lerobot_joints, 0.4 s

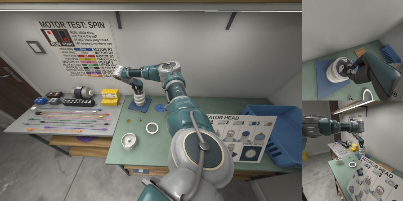R joints 87 58 -102 69 64 -99 128, 535 -512 181, 0 0 -100, -44 -90 0, 0, tips 15 36 124, 16 58 126, 7 45 66, -10 41 58, -22 41 53. Torso joints 769. Base. Head -55 45. Camera 100 -73 693, 40 -58 -71, -82 -57 0
{"j1.pos": 86.8, "j2.pos": 58.1, "j3.pos": -101.6, "j4.pos": 68.6, "j5.pos": 64.3, "j6.pos": -99.1, "j7.pos": 127.9, "grip.pos": 0, "thumb_x.pos": 15.2, "thumb_y.pos": 36.1, "thumb_z.pos": 124.5, "index_x.pos": 15.7, "index_y.pos": 58.4, "index_z.pos": 126.0, "middle_x.pos": 6.8, "middle_y.pos": 44.8, "middle_z.pos": 65.8, "ring_x.pos": -9.7, "ring_y.pos": 40.9, "ring_z.pos": 58.3, "little_x.pos": -21.7, "little_y.pos": 40.7, "little_z.pos": 52.9, "t1.pos": 769.2, "forward.pos": 0.0, "left.pos": 0.0, "turn_left.pos": 0.0, "pan.pos": -55.0, "tilt.pos": 45.1}

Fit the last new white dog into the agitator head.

{"j1.pos": 85.6, "j2.pos": 57.7, "j3.pos": -101.5, "j4.pos": 68.0, "j5.pos": 64.2, "j6.pos": -98.1, "j7.pos": 128.2, "grip.pos": 0, "thumb_x.pos": 15.3, "thumb_y.pos": 43.3, "thumb_z.pos": 122.5, "index_x.pos": 16.8, "index_y.pos": 50.9, "index_z.pos": 123.7, "middle_x.pos": 6.8, "middle_y.pos": 44.8, "middle_z.pos": 65.7, "ring_x.pos": -9.7, "ring_y.pos": 41.9, "ring_z.pos": 58.3, "little_x.pos": -21.5, "little_y.pos": 40.7, "little_z.pos": 52.7, "t1.pos": 769.2, "forward.pos": 0.1, "left.pos": 0.0, "turn_left.pos": 0.0, "pan.pos": -55.0, "tilt.pos": 45.1}
